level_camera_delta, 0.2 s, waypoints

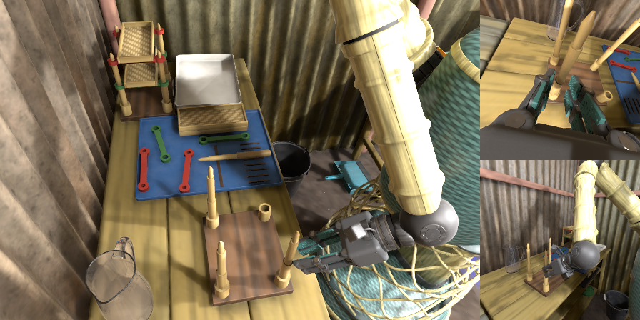R 155 614 304, -78 62 1, 1 0 100, 28. Camera 766, 3 74 67, 100 -4 0

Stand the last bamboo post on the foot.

R522480509500500499500
